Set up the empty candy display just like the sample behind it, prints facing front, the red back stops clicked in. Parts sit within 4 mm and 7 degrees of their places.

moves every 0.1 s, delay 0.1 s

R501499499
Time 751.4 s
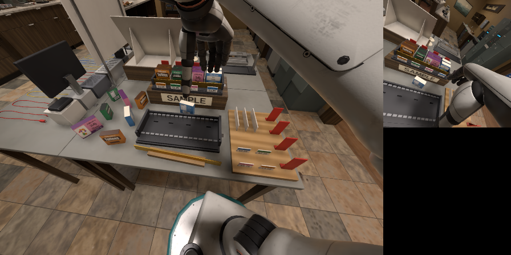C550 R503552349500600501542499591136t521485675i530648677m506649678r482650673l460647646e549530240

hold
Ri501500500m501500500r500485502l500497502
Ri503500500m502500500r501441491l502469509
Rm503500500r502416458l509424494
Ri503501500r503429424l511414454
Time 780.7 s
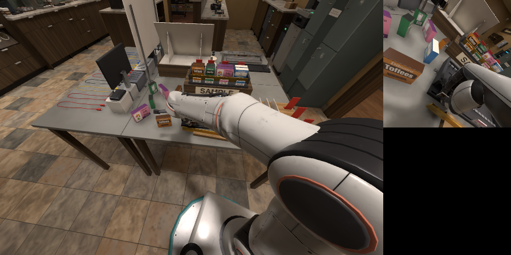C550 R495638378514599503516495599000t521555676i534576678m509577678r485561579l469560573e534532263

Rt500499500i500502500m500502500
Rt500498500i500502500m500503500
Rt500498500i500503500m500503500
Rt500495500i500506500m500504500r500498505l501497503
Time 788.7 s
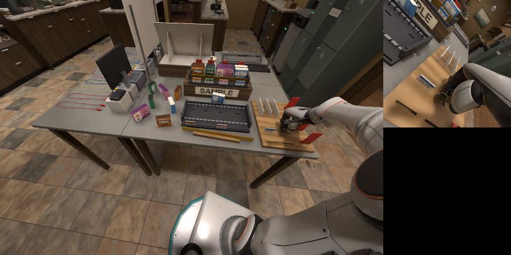C550 R627635361520598498513500599000t521556676i534576678m509577678r486558583l470558575e554531256

R493463500t501507497i499495498m499496498r499501497
R481462502t501508497r499502498l500501498
R466467504
R455476505500500499500t501511497r500502499
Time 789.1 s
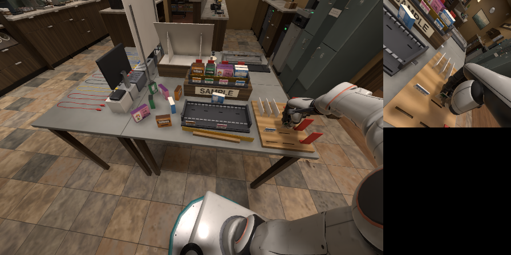C550 R619620362521598498513499599000t521555676i534575678m508576677r486559580l469559572e548530249

R449485506t501512497i498495498m500495498r500502499
R447493506500500499500
R446498506
R446500506500500499500i499494498
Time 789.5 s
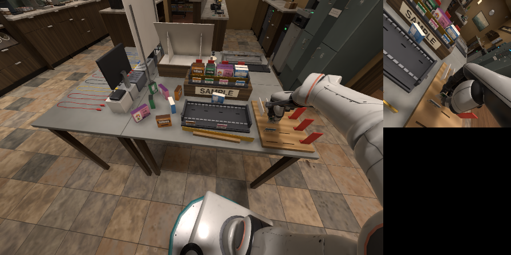C550 R596616365523597498514498599000t521556676i533576678m509577678r486561579l469560572e543530240

R446500507m500494497
R445500507500500500500
R446500506500500500500
R446501506500500500500
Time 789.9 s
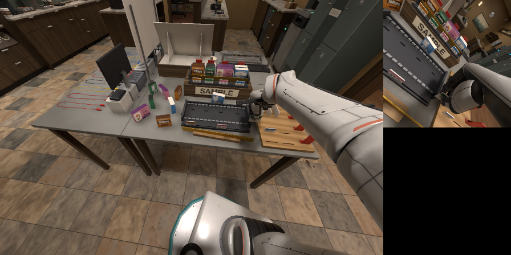C550 R573616368526597499514498599000t521556676i534576678m509577678r486561579l469560572e544530236

R447501506500500500500
R446501506
R447501506500500500500
R446501506
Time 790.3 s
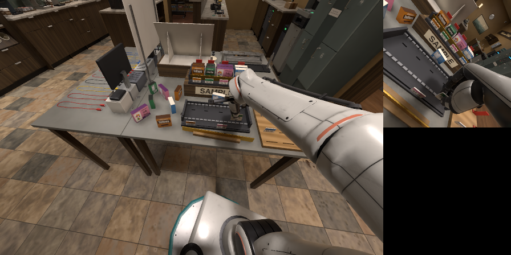C550 R549617371527596499515497599000t521556676i534576678m509577678r486561579l469560572e546530239

R447502507500500500500
R448507506
R448512506499500500500
R456519505500500500500
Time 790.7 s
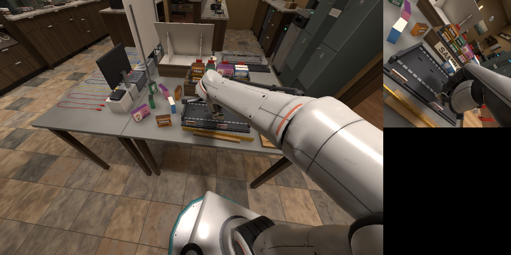C550 R526619374529596499515497599000t521556676i534576678m509577678r486561579l469560572e544530249

R466526503500499500500
R479527502
R491523501
R498515500
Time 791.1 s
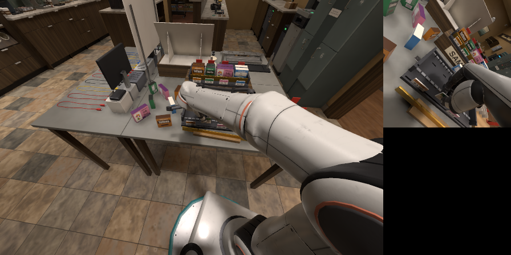C550 R515630376529596499514497599000t521556676i534576678m509577678r486561579l469560572e539530257

hold
R501501499t501508497i499496498m499496498
hold
hold
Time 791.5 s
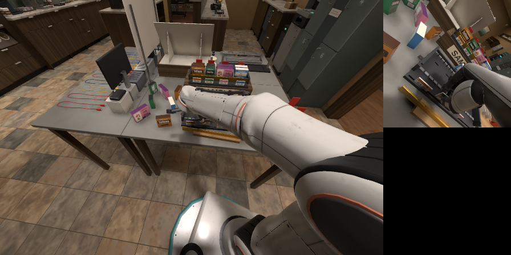C550 R515632376529596499514497599000t521556676i534576678m509577678r486561579l469560572e539531257

Ri499496499
hold
R502499499
hold
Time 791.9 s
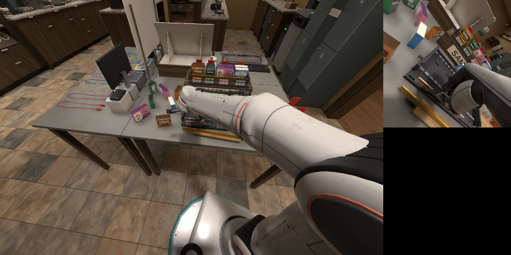C550 R515632376529596499514497599000t521556676i534576678m509577678r486561579l469560572e539530257

hold
hold
R500500499
R500501498502500500500
R500502498
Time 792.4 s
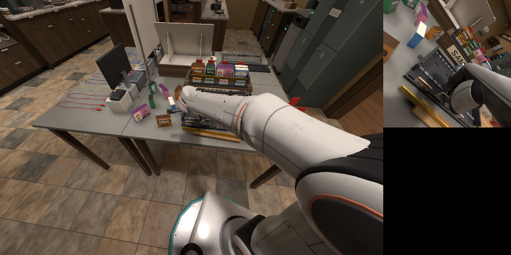C550 R515633375529596500514496599000t521556676i534576678m509577678r486561579l469560572e539530257

R500502498502500500500
R500502499502499500500
R500503499
R501503499
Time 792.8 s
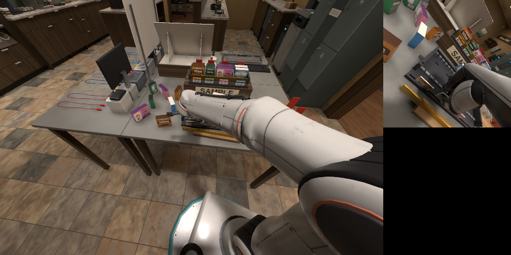C550 R515634375529596502513494599000t521556676i534576678m509577678r486561579l469560572e540530256

R501504499
R501503499500500502500
R502503499501500504500
R503503499501501505500
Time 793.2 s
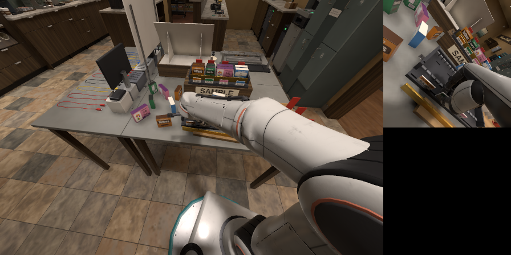C550 R515636375526596503514494599000t521556676i534576678m509577678r486561579l469560572e540530256

R503503499501501506500
R502502500501500505500
R501502499
R500502499
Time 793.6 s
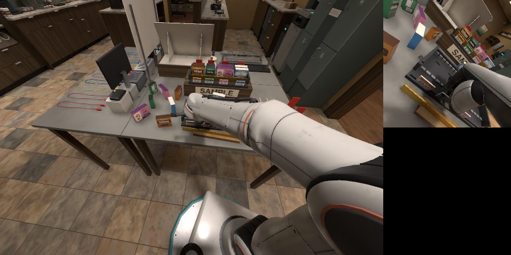C550 R516637375520598504515493599000t521556676i534576678m509577678r486561579l469560572e541530255

R500501499
hold
hold
hold
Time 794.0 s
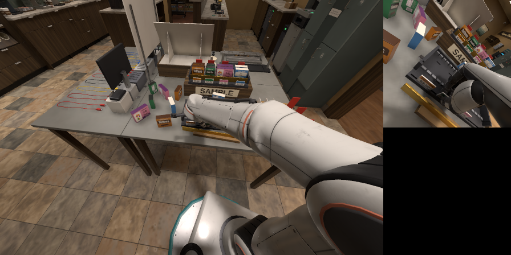C550 R515638375520598504514493599000t521556676i534576678m509577678r486561579l469560572e541530255

Rt501504499i499498499m500498499
Rt501500500i500499500m500499500
Rt500499500i500501500m500501500
Rt500499500i500502500m500502500
Rt500498500i500503500m500503500
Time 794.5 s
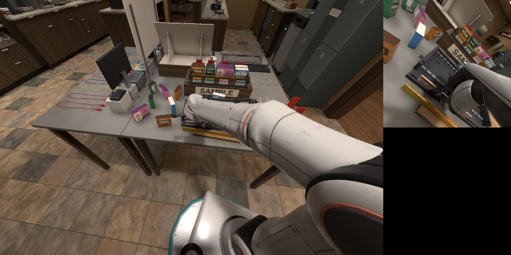C550 R515638375520598504514493599002t521554676i534577678m509578678r486561579l469560572e541530255

Rt500497500i500503500m500503500
Rt500496500i500506500m500504500r500498505l501498505
Rl500498504
Ri500503500m500503500r500498510l501497508
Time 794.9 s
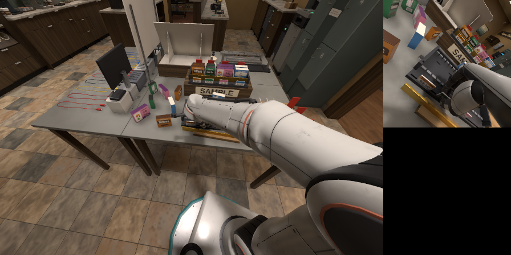C550 R515638375520598504514493599011t521550676i534583678m509582678r486559583l469558575e541530255

Rr500498507l500499505
Rr500500505
Rt500499500r500500503l500500502
Rr500500503l501500502
Rl501500502
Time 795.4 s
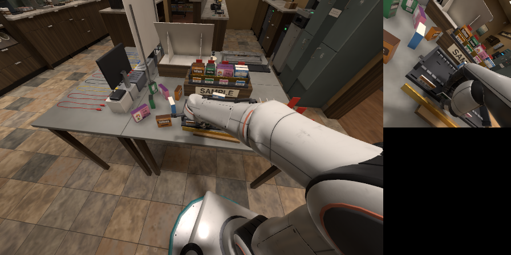C550 R515638375520598504514493599013t521550676i534584678m509584678r486558591l469556581e541530255

Rr500499502l501500502
R501495499t500498500i500502500m500502500l500500502
R501488499r500500501l500499502
R505479499m500501500
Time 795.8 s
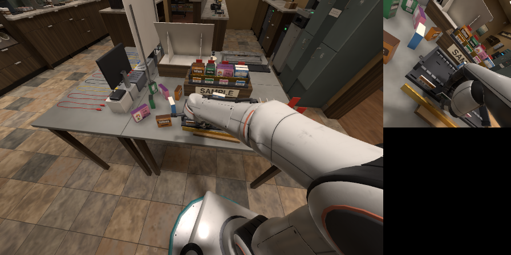C550 R516636375520598504514493599016t521548676i534585678m509585678r486557593l469556584e541530254

R513471498l501499501
R525471497499500502500
R539478495499500503500
R549487494499500503500
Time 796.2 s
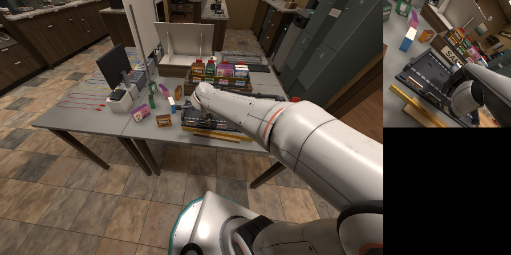C550 R526625374518598503514494599017t521547676i534586678m509585678r486557594l470555585e545529246

R553492493500500503500
R552496493500500503500
R552498493500500503500
R553500493499500503500
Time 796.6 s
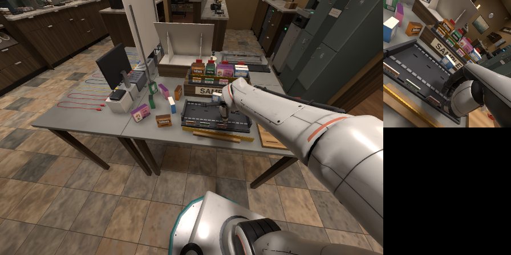C550 R548623371512599502514496599017t521547676i534586678m509585678r486557594l470555585e546530238

R553500493499500502500
R552500493500500502500
R552500493500500502500
R552500493499500502500
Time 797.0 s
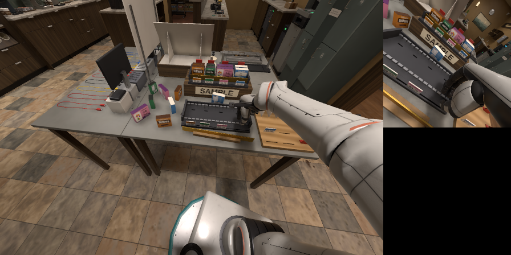C550 R570623368508600502514497599017t521547676i534586678m509585678r486557594l470555585e544530238

R553500493499501502500
R552500493500501502500
R551501493500500502500
R548503494500500502500
